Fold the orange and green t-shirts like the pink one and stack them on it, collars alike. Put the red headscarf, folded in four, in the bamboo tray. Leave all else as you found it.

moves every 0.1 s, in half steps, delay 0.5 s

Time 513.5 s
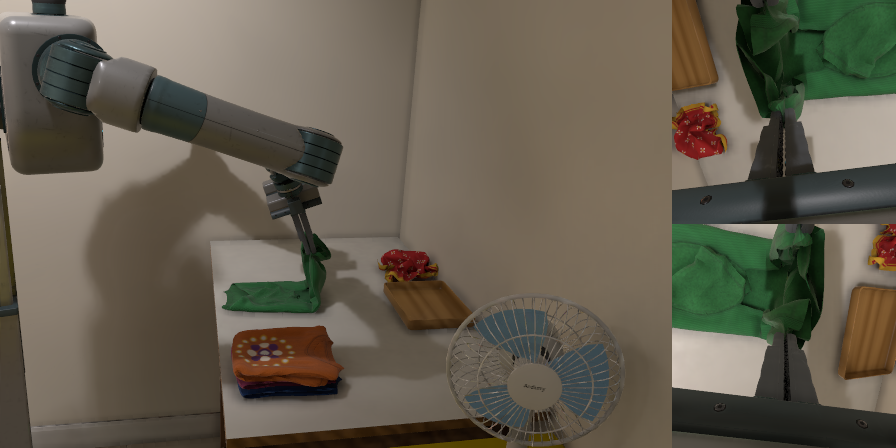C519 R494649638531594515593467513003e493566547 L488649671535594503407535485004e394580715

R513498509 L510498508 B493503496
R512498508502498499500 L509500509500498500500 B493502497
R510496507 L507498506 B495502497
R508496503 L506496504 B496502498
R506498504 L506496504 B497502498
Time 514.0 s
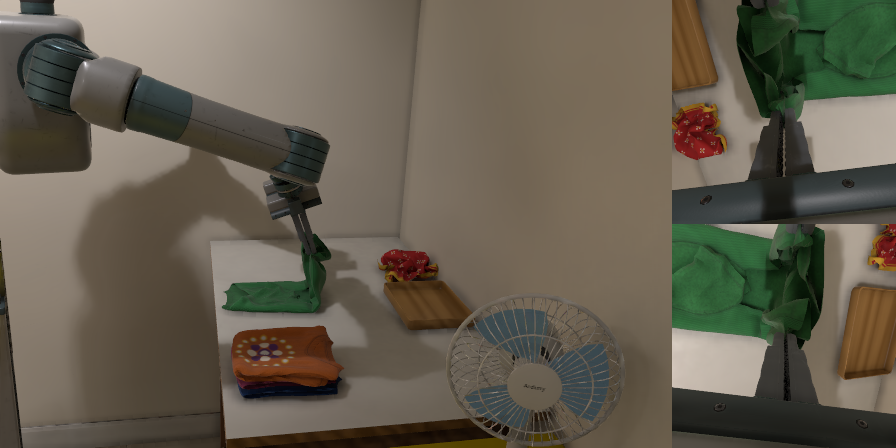C519 R494649638532594515593466513003e485565546 L489649670534594502407534485004e393579712

R504500505 L504498505 B497501499
hold
R500498500 L500498500
hold
hold
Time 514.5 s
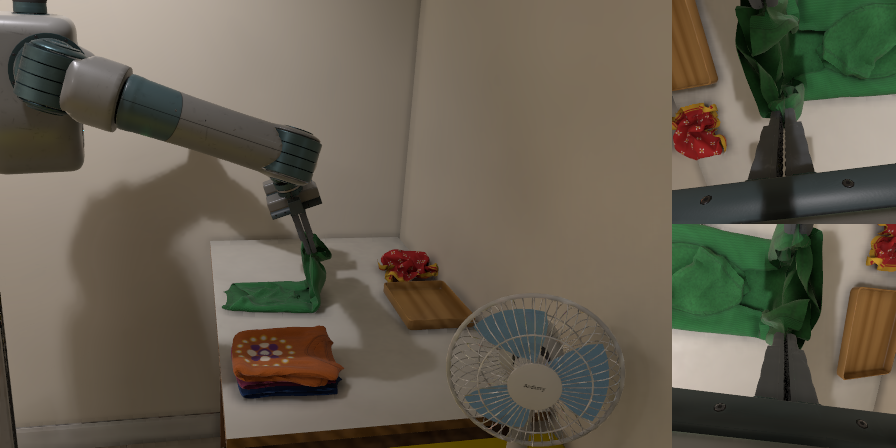C519 R494649638532593516593466513003e482565545 L489649671534594502407534485004e392579711

hold
hold
R475498489501500497500 L477496488501500497500
R456498480499500494500 L457498482499500494500
R437504478501500493500 L438502480501502493500
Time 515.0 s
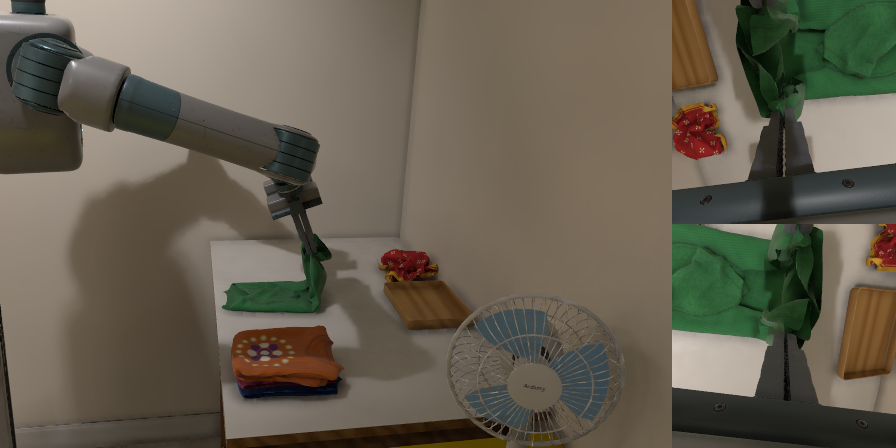C519 R494649638532593516593466513003e482565546 L489649671534594502407534485004e392579711

R434506481500502491500 L433506484500502491500
R432514487501502493500 L434512486501500493500
R436518490501500493500 L435520488499500494500
R439524491501500493500 L439524491502500495500
R440526490e486528517 L441528492502500495500
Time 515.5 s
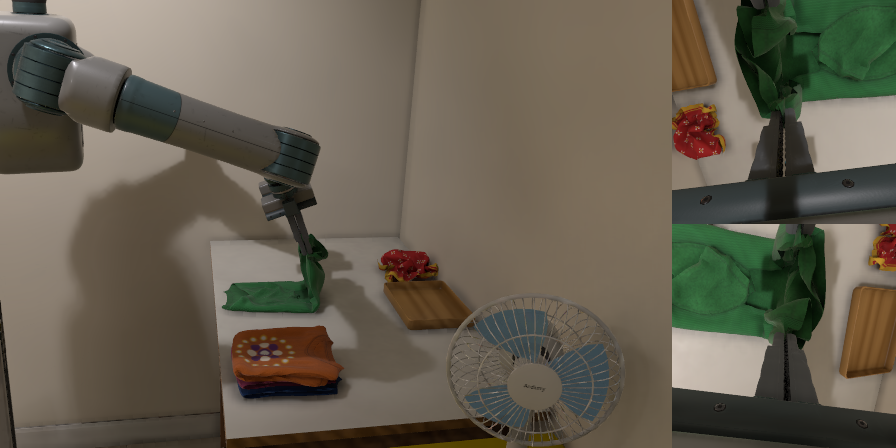C519 R489649636535592516592463513003e481566544 L484649669537593503408537485004e387581714

R443530491500500496500e485528520 L445530490502500495500
R445534490500500496500 L446532492499500494500
R450536492500500496500 L449536490499500494500
R453538493502500495500 L452538491
R456540491500500496500 L456540491500500496500
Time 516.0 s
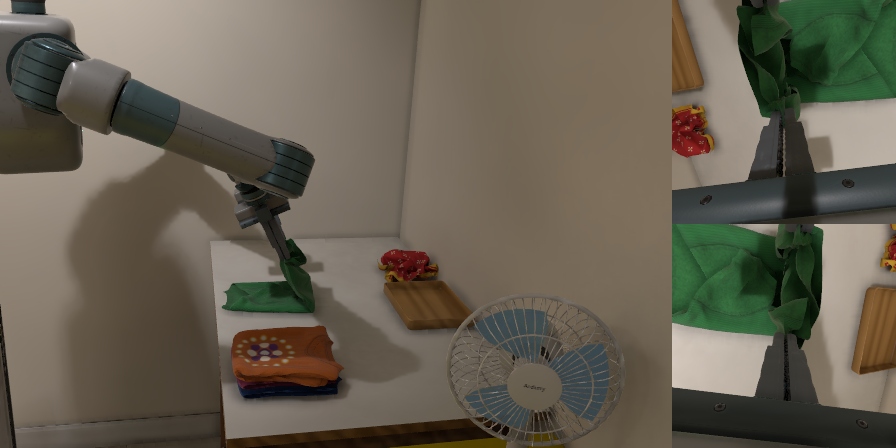C519 R476653634539590517590459512003e479572545 L471653667541591503410541485004e378585717

R459542492500500496500 L459540492502500495500
R463542491500500496500 L464542492
R466540493502500495500 L465542492
R469540494 L471540494501500497500
R473540495501500497500e481528511 L473540495500500496500
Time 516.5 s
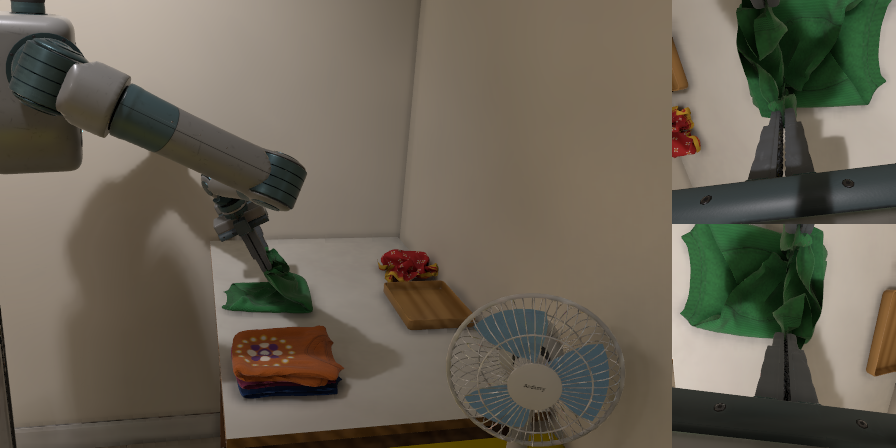C519 R464662632543589517589455511003e475581549 L459662665545589503412545485004e366591719

R475540494501500497500e482526508 L476540496
R478538495501500497500e483524510 L478538495
R480536496501500497500 L480536496501500497500
R485532496501500497500 L483534497
R487530495 L486530498501500497500
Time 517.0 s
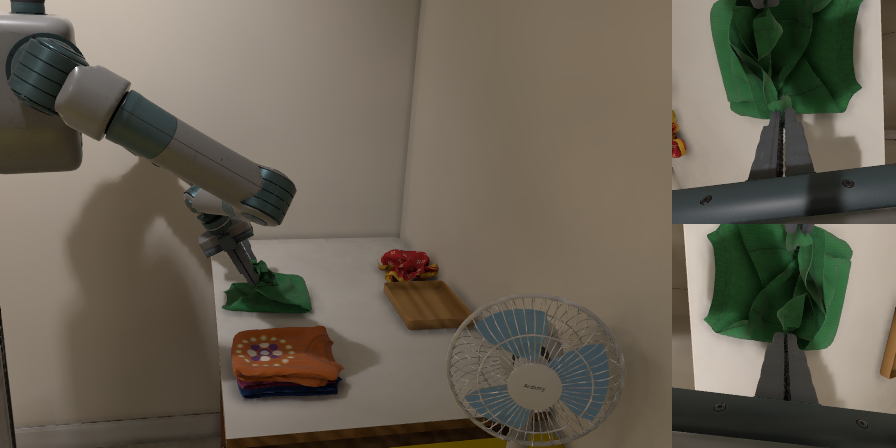C519 R457671631545587517587453511003e470589551 L452671664547588504413547486004e360597718

R487528495501500497500 L488526497501500497500
R492518497 L492516497
hold
hold
hold
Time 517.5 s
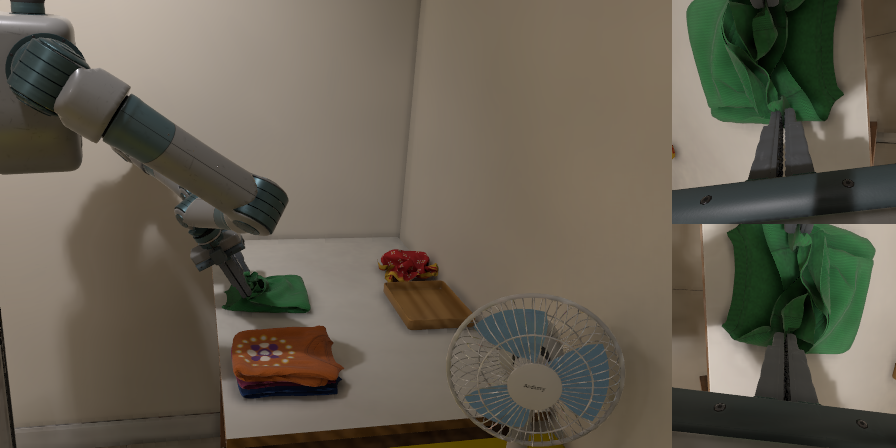C519 R453679630547586518586451511003e466594552 L448680663549587504414549486004e355601717

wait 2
R495498498501500497500 L497498497501500497500
R491498495500500496500 L493498499500500496500
R489500494501500493500 L490500498501500493500
R489500494501502493500 L488500499501500493500
R489500496501502493500 L490500498501500493500
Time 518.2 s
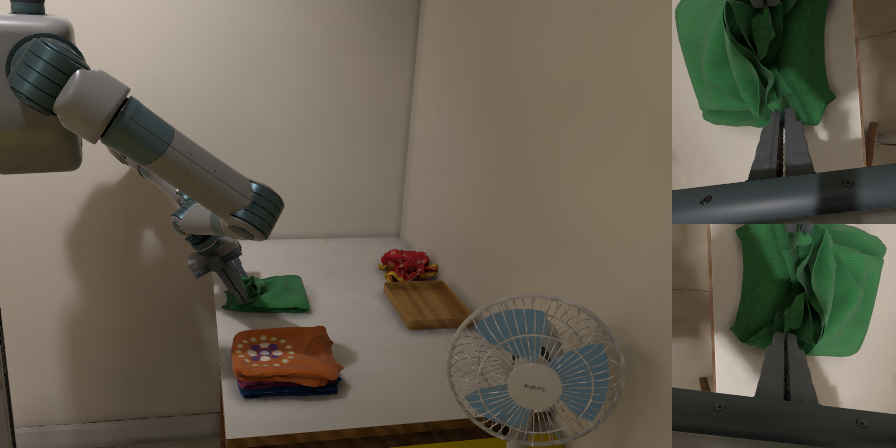C519 R452682630548586518586450511003e465596552 L447682663550587504414550486004e354602716

R489500496501500493500 L490500498501500493500
R489500496501500493500 L491500500500500491500
R489500496501500493505 L490500498501500493510
R489498496 L490498498501500493504
R489498496500500496506 L492498497500500496496
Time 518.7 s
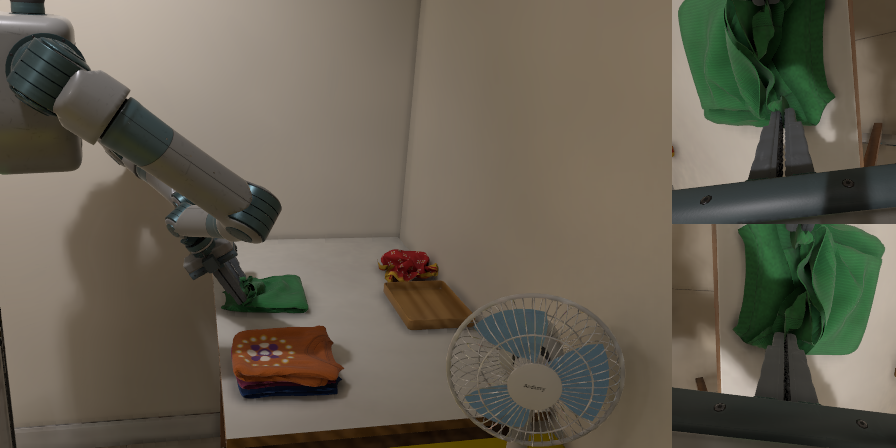C519 R451682630551584518584446510003e463598553 L446682663553585505417553486004e350603716

R491498495 L492498497501500497500
R492498497501500497506 L491498495502500499506
R492498497 L489498496
R492498497502500499505 L489498496502500499506
R492498497 L490496498499500498500
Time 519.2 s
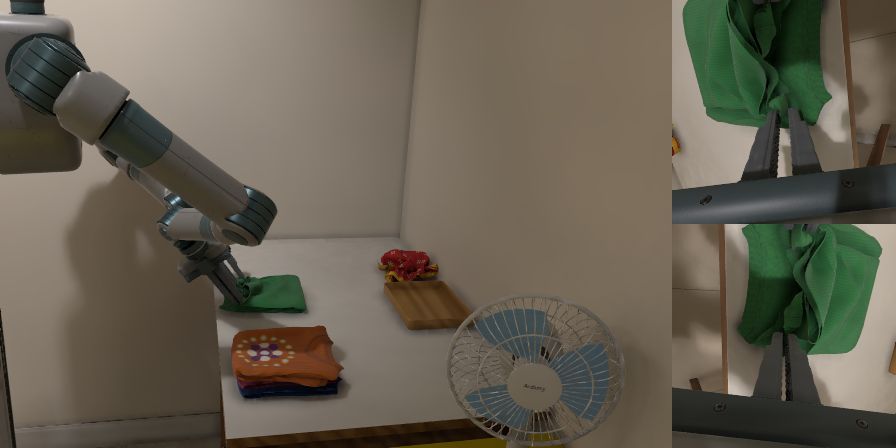C519 R449682629555581518581443509011e461600554 L444682663557582505419558487010e346604716

R492496497499500498500 L492496497
R492496497 L493494499
R492494497 L494494496e503494503
R491492495 L492492497
R491488495 L491488495502500499500
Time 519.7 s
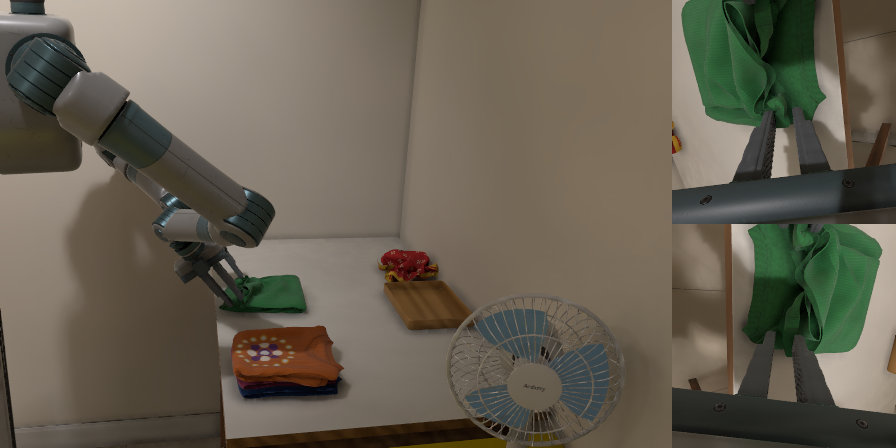C519 R447682629556581519581442509022e460601555 L442682663558581506420558487022e345605716

R491486495 L491486495
R489484496499502498500 L489484496501500497500
R489482496498502496500e499496516 L489480496
R486480498498502495503 L488478497502498495503
R486476498 L485474496
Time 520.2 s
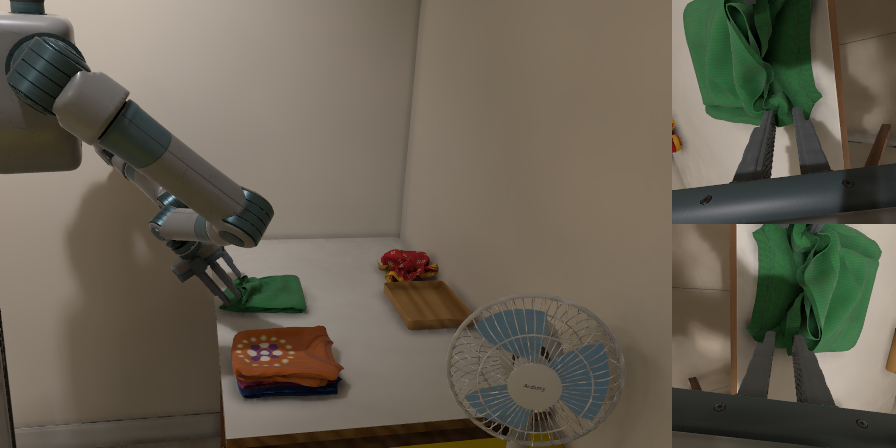C519 R445681629557580518580441510022e460601555 L441681663558581505420559487022e344603717

R483472497498500496500 L483474497503500497500
R484470494498500496500 L482470495503500497500
R481468493498502495500 L481468493503500497500
R480466496498502495500 L479466492500500496500
R478462495498502495500 L478462495500500496500
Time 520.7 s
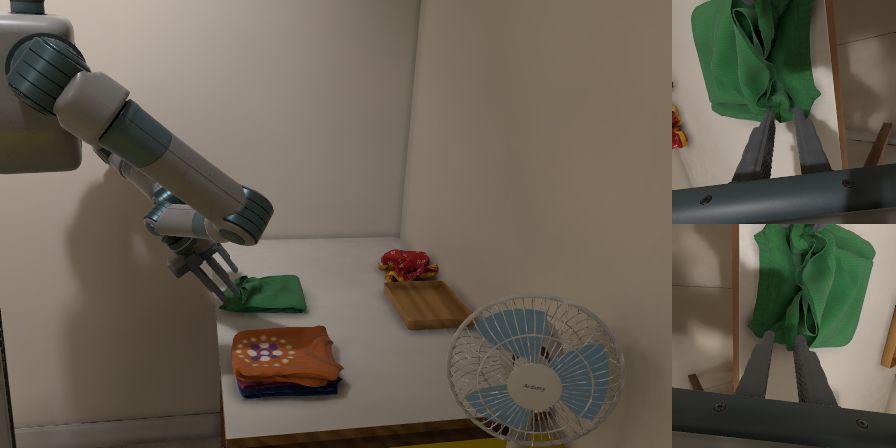C519 R443677629559579517579440510025e459600558 L438677662560580507422561487025e341603718

R476460496 L478460495
R478460495498502496500 L480458494503500497500
R484472494 L484470494
hold
hold
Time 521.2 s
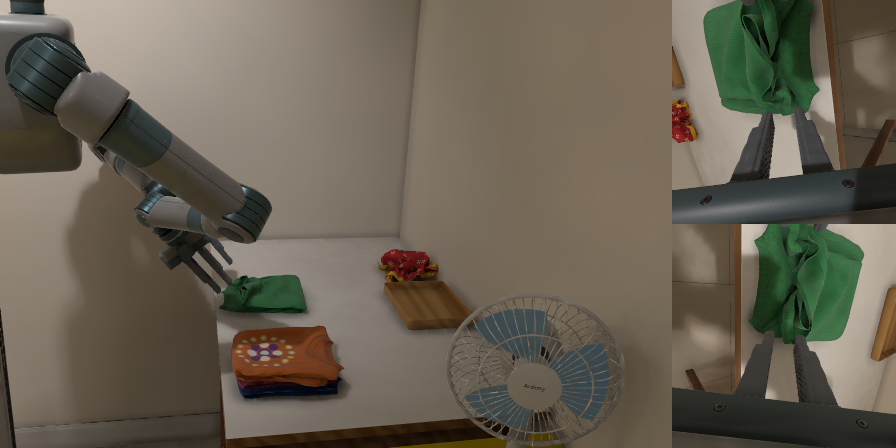C519 R439670628561578515577437510025e458600561 L434670661562578507423563487025e338602719

hold
hold
R499498498
L500498496
hold
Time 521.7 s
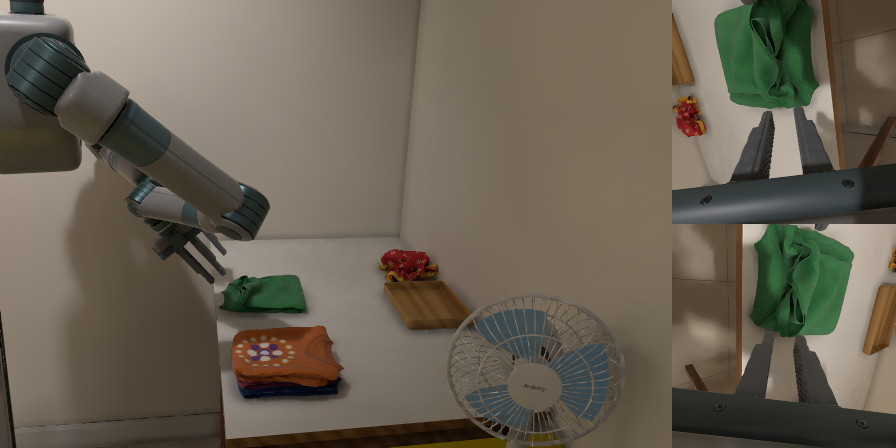C519 R436665627562577514576436510025e457600563 L431665661564577508424564488025e336601720

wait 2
R505502498499498503517 L503502497500498504517
R510506498497498508534e516484493 L507506497500496509533
R514510498496498511500 L512510497499496512500
R514510498495498513517 L514512498499496512520
R514512496495498513500 L514512498498498514500
R514512496495496513516 L514510496498498514517
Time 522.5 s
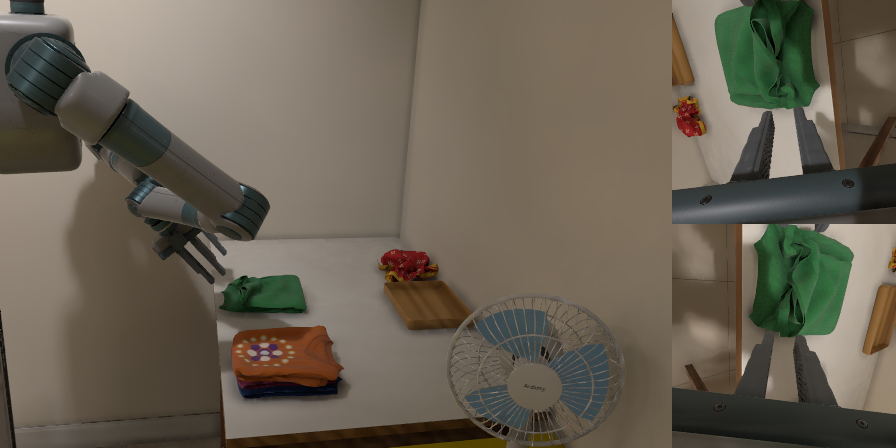C519 R436665627562577514577436510030e457600563 L431665661563577508424564488025e336601720

R514512496497498512500 L513510499500498513500
R514510498497498512516 L512510497500496513516
R514510496495498513500 L513510499500496513500
R514510498495496513517 L514510496500496513516
R514512496495496513500 L512512497500496513500e539494493
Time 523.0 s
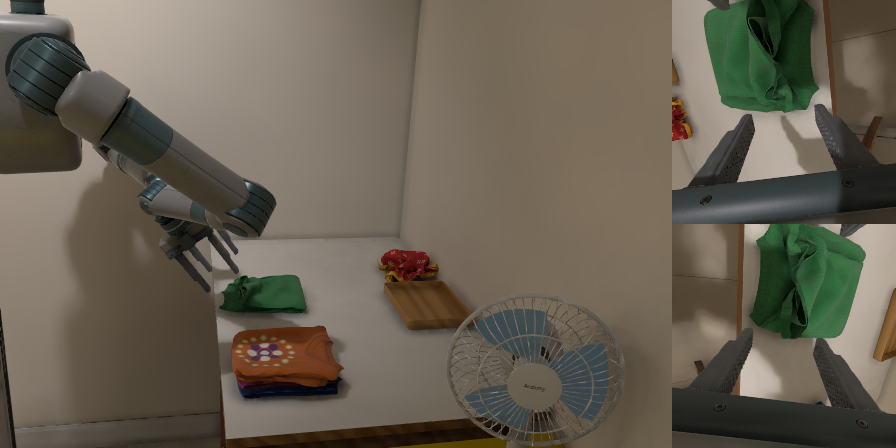C519 R439668627555583512582444514091e461597560 L434668661555583509418556485092e343601719

R514514496496498511500 L512512497499498512500e535494495
R510522498 L507520497498498505500
R505532498499500498500 L503530497499500498500
R499538498501500493500 L499538498501500493500
R497538499502500490500 L500540500502500490500
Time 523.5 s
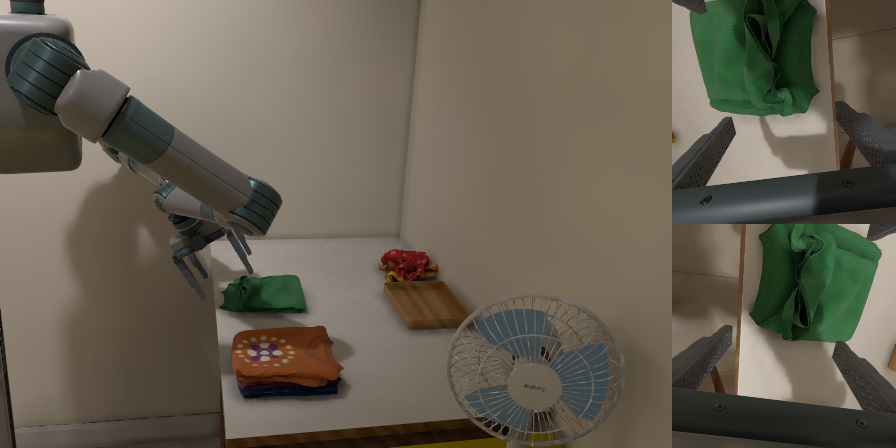C519 R443671627546588510586453518125e464595556 L437671660546588509414547482124e351601717

R497538499504500489500 L499540498504500489500
R501538497504500489500 L499538498504500489500
R500538496502498490500 L498536496502500490500
R501536497502498490500e483516510 L499534498502500490500
R497534499502500490500 L497534499502500490500
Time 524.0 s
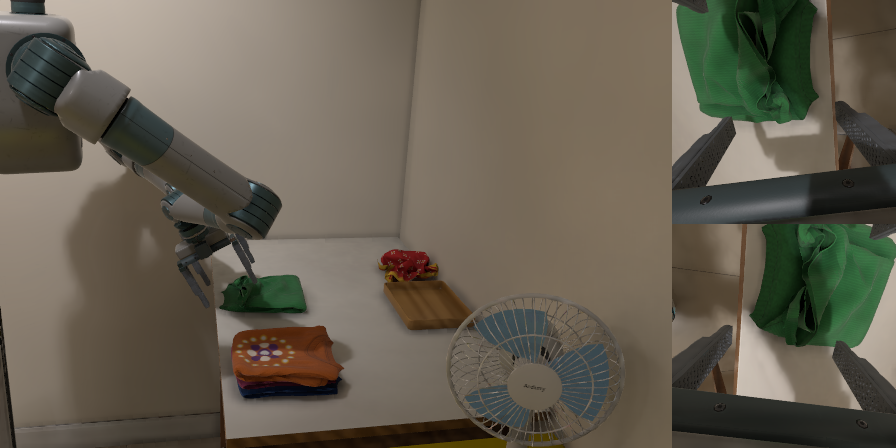C519 R444678627547588509586453518125e463597556 L439678660547588509414548482124e351604715

R497534499504500489500 L497534499503500488500
R497532497503500488500 L497534497503500488500
R498532496503500488500 L497532497503500488500
R497532497503500488500 L498530496501500488500
R495530498502500490500 L497530497501500488500
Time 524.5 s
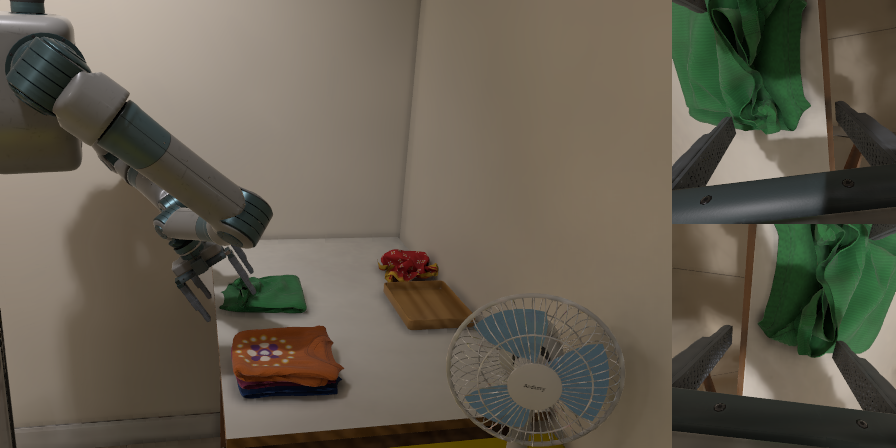C519 R444686627553584511582446518125e458602557 L439686660553584511418554483124e347608712

R495528498502500490500 L497530497501500488500
R495526498502500490500 L495526498504500489500
R497518497503500492500 L495518498503500492500
L497508497
hold
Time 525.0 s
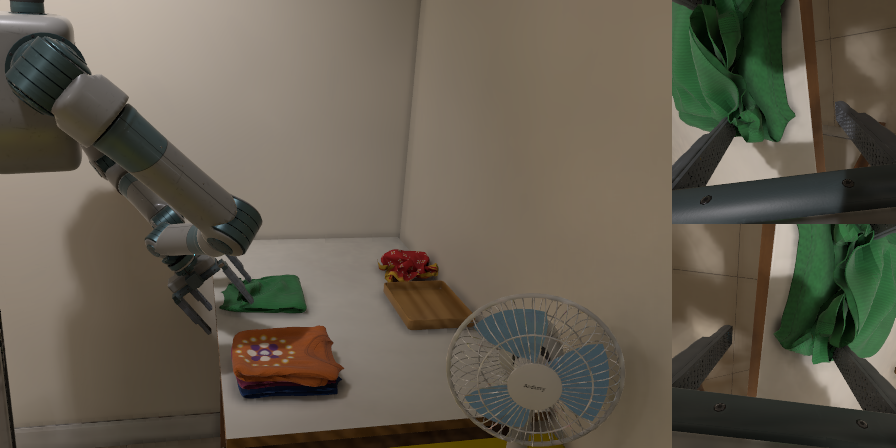C519 R444694627560579513577438516125e453607558 L438694660560579513423562484124e341612709

hold
hold
hold
R497502497500500496496 L492504497501500497496
R494504496501500488492 L488504497502500490492
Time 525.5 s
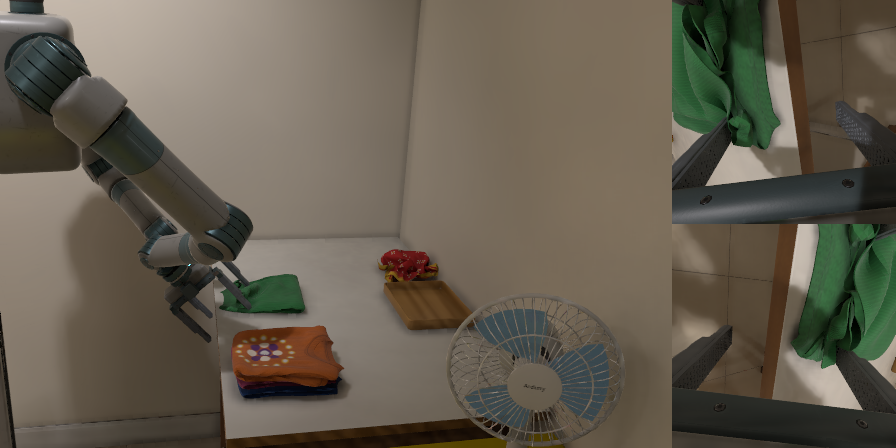C519 R443697627564575514574434515125e449610559 L438697660565575514427566485124e338615706

R489506496503500483500e477514517 L485506496502500486500
R487506495503500483494 L483508497502500486494
R487504495502500486500 L486506498504500485500
R489506494502500486494 L483506497503500488494
R489504494503500488500 L485504496503500488500e478508490
R489504494501500488493 L485504496504500489493
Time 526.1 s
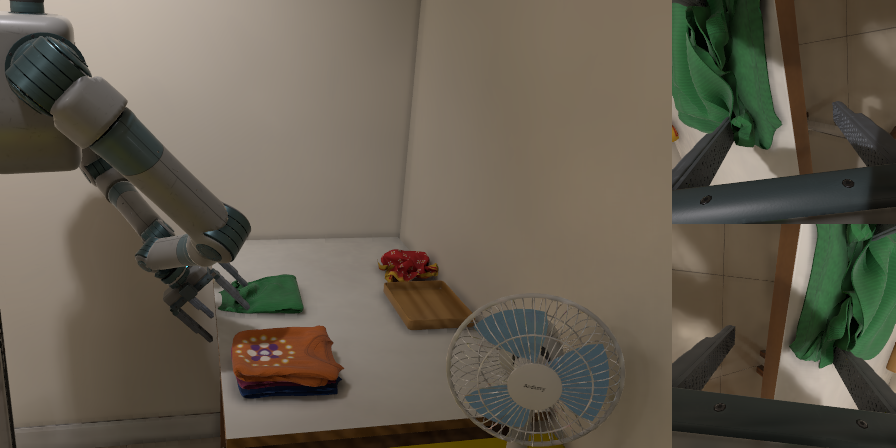C519 R443698627569571515569429514118e447612561 L437697660569571515431571485118e335617705

R487502495501500488500 L485504496504500489500
R489502494501500488492 L485504496502500490492
R489500496502498490500 L486502498502500490500
R487502495500498491491e478518495 L486502498502500490491
R489500496500500491500e475520489 L486500498502500490500
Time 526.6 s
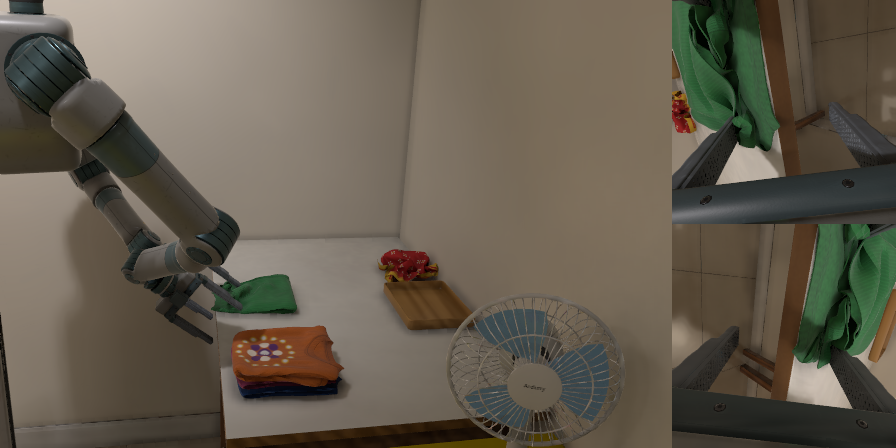C519 R441698626577561517560421512104e441615563 L435697659577561516440579487103e328619702

R489502494500500491490e472522486 L485502496501500493490
R489498494501500493500e475520489 L488500497501500493500
R486500493501500493489e477520488 L488502497501500493489
R489498494501500493500e479518488 L488498497503500492500
R489500494500500496500e479516488 L486500498502500495500
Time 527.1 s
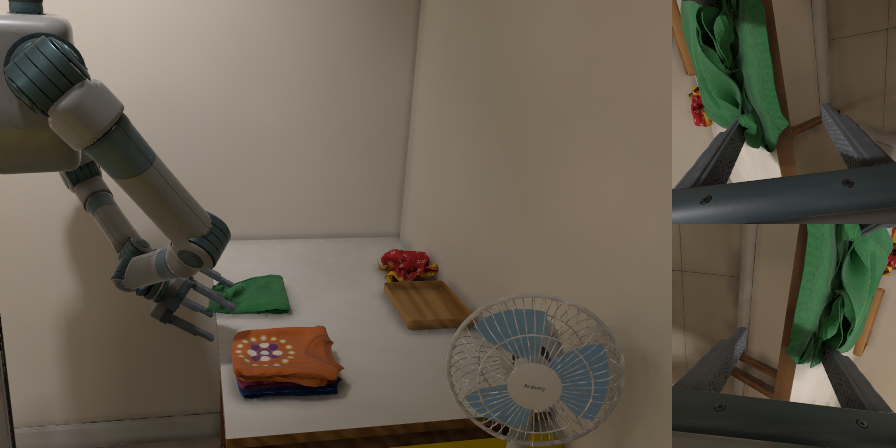C519 R439697626583553518551415511090e436619564 L432697659583553517448585489090e323621699

R493500494499500498500e489510490
hold
hold
hold
R504498498502500490490e484510494 L502500499503498492490
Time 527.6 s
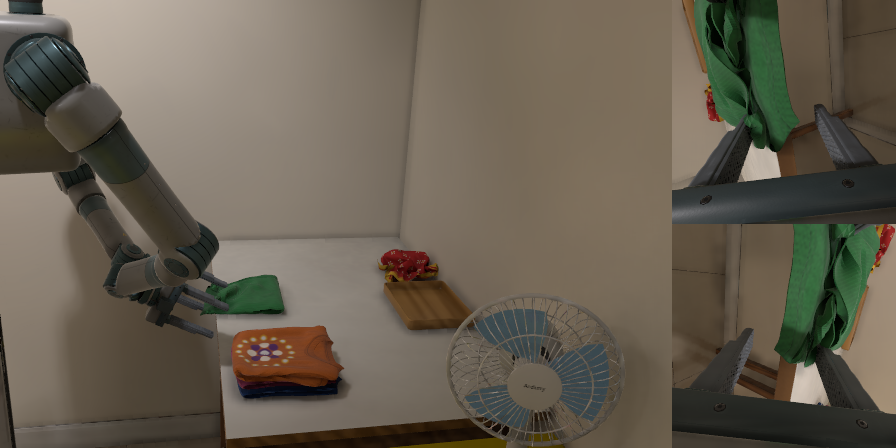C519 R437696626587545519544411509073e430623562 L431695658587545518456589491073e320622698

R506496499504500480483e468520488 L505498502505498482483
R508494499504500476500e456526485 L507496501504498476500
R505500498503498479491e453528484 L503502501505500478491
R506498499502500479500 L504500500504500480500
R504500498503500483494e465518492 L502500499503500483490
R501498497503500488500 L500500500501500488490
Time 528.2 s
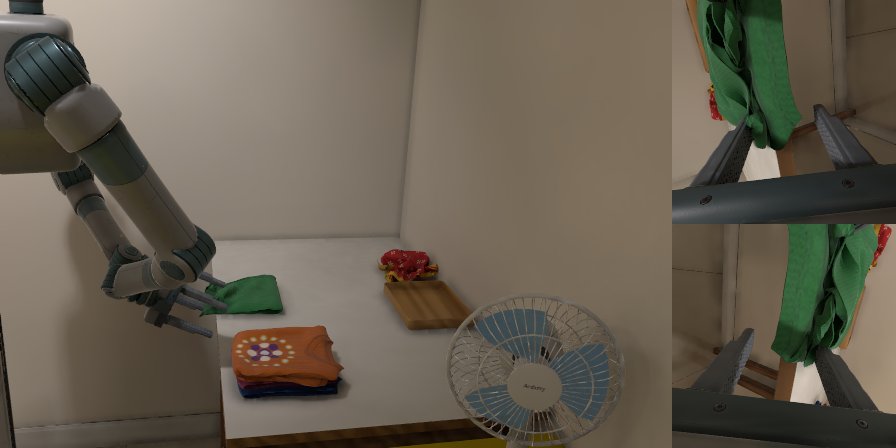C519 R437695626588544519543410509069e429624561 L430695659588544518457590491071e319622697

R498500496501498493496e480514485 L497502499501500493500
R497500497 L495502498502500499490
R491500495e485512482 L489502496501500502497
R489500494e486510484 L483508497500500504505
Re488510488 L486506498
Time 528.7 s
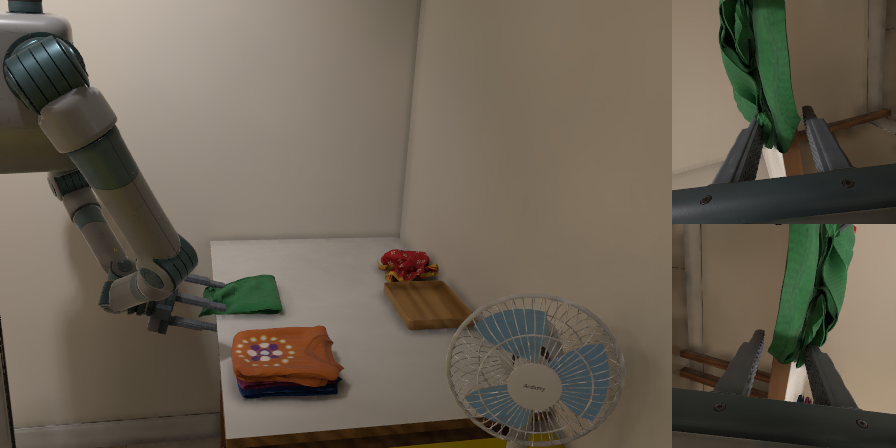C519 R439693626595525520524403505048e419629559 L432692659595524520476597495044e319626692

R494502496500500500497
hold
hold
hold
R499498498500500500500 L499498498500500500500
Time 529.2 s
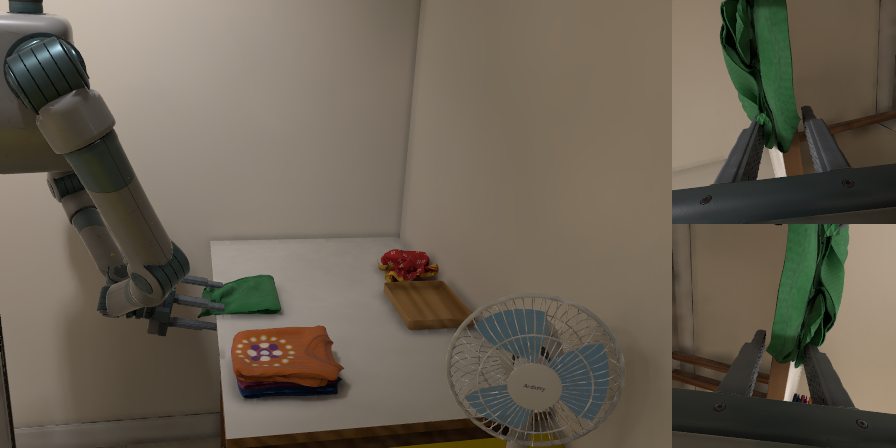C519 R438693626595522520522402504045e417631556 L432692659596522520479598496044e319626691

hold
hold
hold
hold
hold
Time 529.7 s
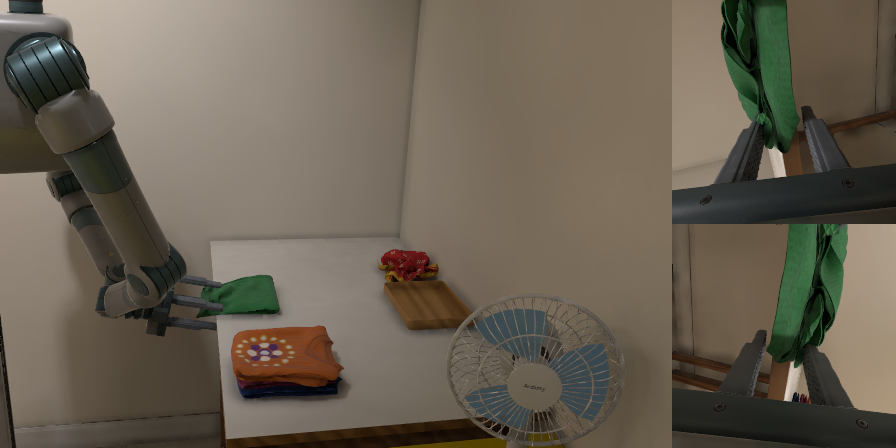C519 R437693626596521520521402504043e415631556 L431692659596522520479598495043e318625691

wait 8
R498504496 L497502499
R498506495499500503500e494506487 L497504499
R495506494e490508483 L493506499
R492504493498500501497e487510482 L490504498501500502497
R488502492498500501500e484508483 L485502496
R486502493498500501497e484508483 L485502496499500503496
R484502494e484508483 L485502496
R484502494499498503493e484508483 L485502496499498503494
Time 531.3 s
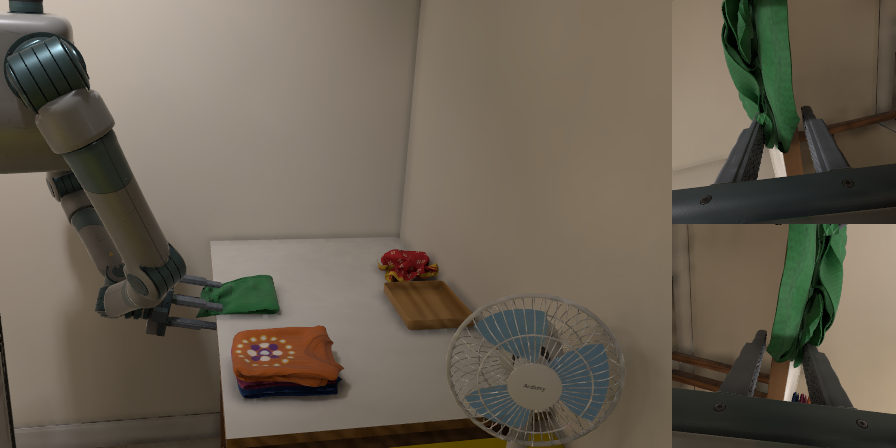C519 R437693626596521520521402504044e415632555 L431692659596521520479598495043e318626691

R489500494e486508484 L488500497
R491502495497500503490e487508482 L489502496500500504490
R494498496497500503490e492508482 L493500499500500504490
R494500496498500505490e494508481 L492502497501500506490
R498496495499500507500e499504478 L495496498499500507500
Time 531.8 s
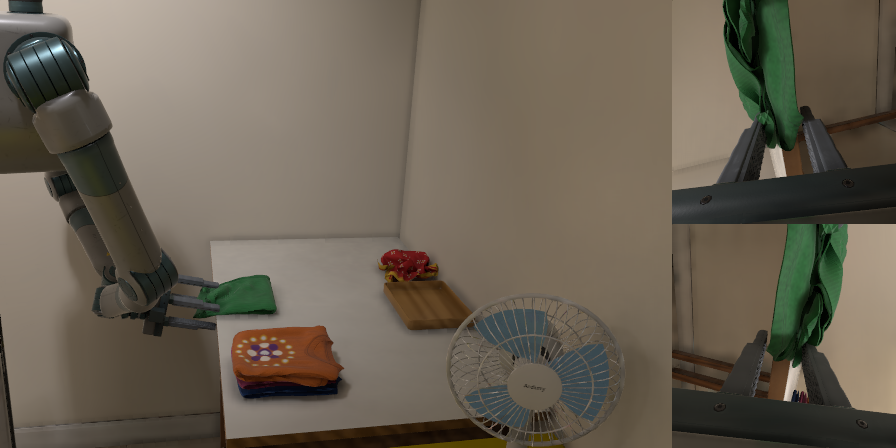C519 R435692625596521520520402504037e411634552 L429692658596521520480598495037e317625692

R500496496497500508490e498504477 L495498498498500510490
R503490497497500508490 L497494499498500510490
R505490496497500508492e501504478 L497494499500500509492
R505492496498500505493 L497496499499500507492
R503498497497500503495 L497500499500500504494
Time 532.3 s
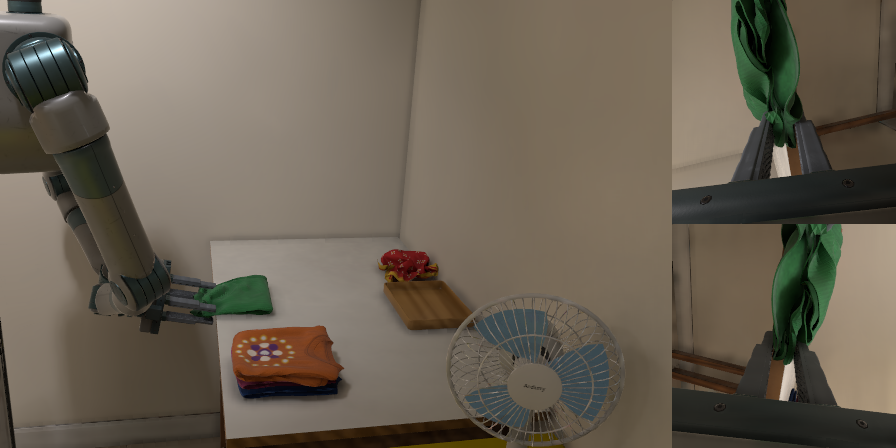C519 R433691625595522521521402504023e409635548 L427690658596521521479598496022e316625692

R501500497498500501495 L497502499499500503495
L497502499499500503495
hold
hold
L498502501501500502500
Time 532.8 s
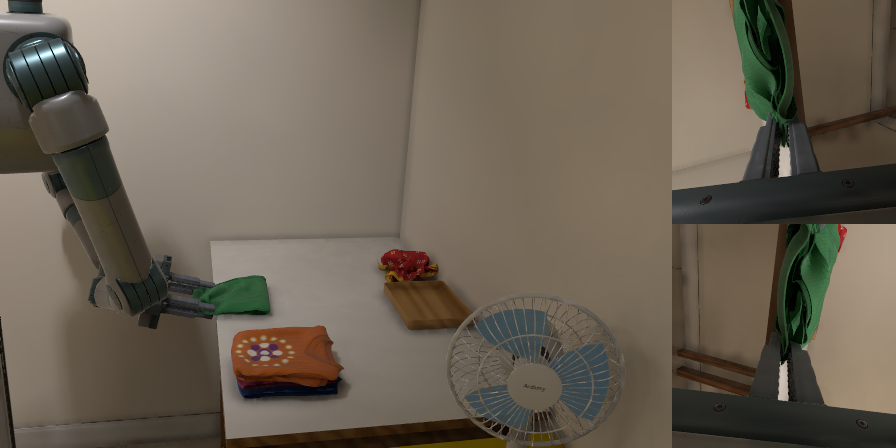C519 R433688625594526520525403505008e409636545 L427688658595525520475597495009e315623694

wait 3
R501492497499500503500 L500494500500500504500
R501484497498500505500e501502484 L500486500499500507500
R503476497499500507500e501504478 L500478500
R503472497501500506500e497504475 L500472500498500505500
R501468497500500504500e499502478 L501468497500500504500
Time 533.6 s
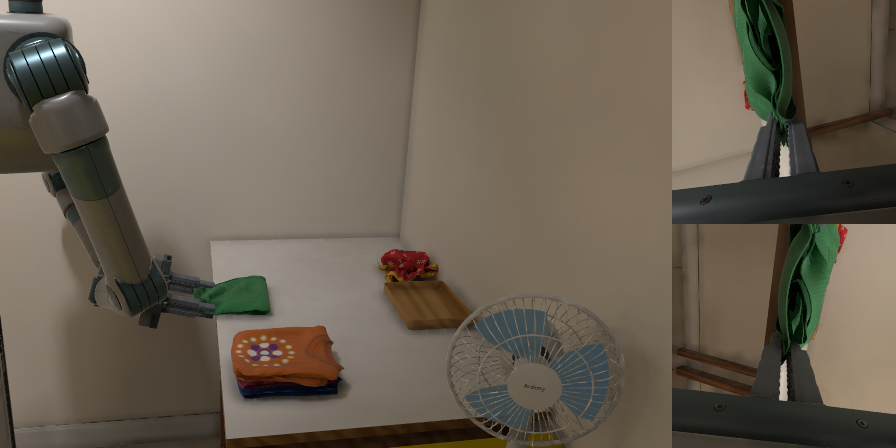C519 R433688625594526520525403506008e409636545 L427688658595525520475597495009e314623694

R502466499500500504500e497502479 L502464499500500504500
R504466500499500507500e495504478 L504464500500500509500
R509464500499500512500e489504472 L507464501497498512500
R516462501498500514500e491504471 L516462501498498514500
R522458501498500514500e502500479 L521460502496500515500
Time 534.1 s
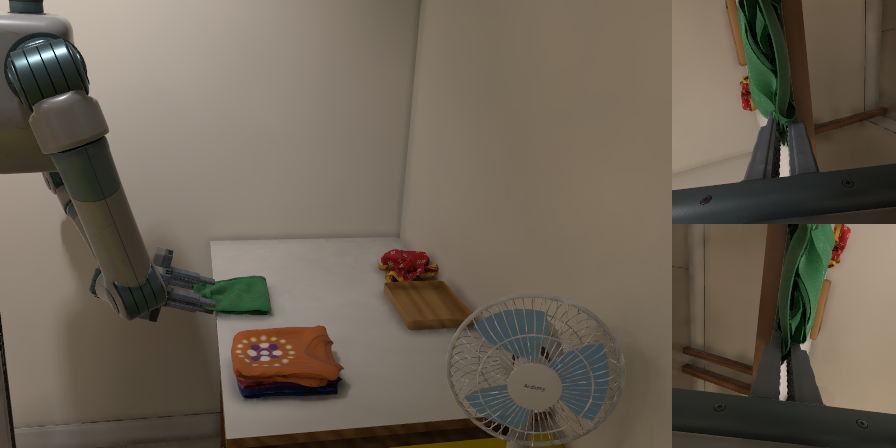C519 R434684624593530520530405507008e409636540 L427684658593530519471595494009e313621697

R528458503498500514500 L526456504498500514500
R530456504498500514500 L528456505496500515500
R533456505498500514500 L533456505496500515500
R536456506498500514500 L533456505496500515500
R533456505496500515500 L533454505497500517500
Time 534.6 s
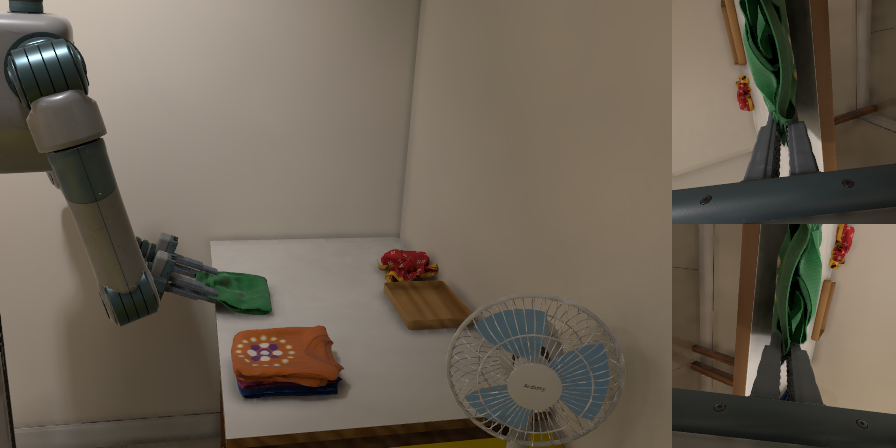C519 R436676625590539519538408508008e408637535 L430676659590538520462592492009e315618702

R533456505496502515500 L532456503499500516500
R532456503496502515500 L532456503499500516500
R530458504498500514500 L529458502497500517500
R529460502499500516500 L529458500497500517500
R531460501499500516500e535486510 L528458498497500517500
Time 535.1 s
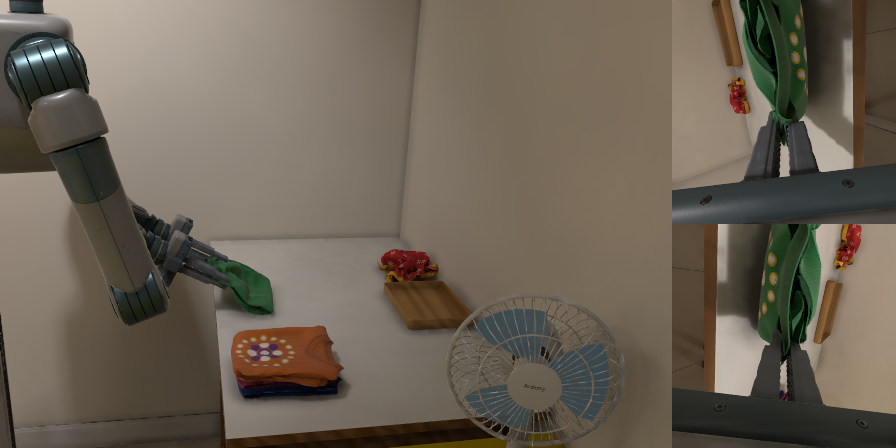C519 R443667627585549519548413511008e414635534 L436667660585549518452587489009e323614708

R531460497497500517500e536484512 L530460498497500517500
R531458497496500515500e536484512 L531458497496500515500
R531458497496500515500 L533460496496500515500
R532458494497502517500 L532458494497500517500e569476511
R532458494497502517500 L532458492497500517500e572474509
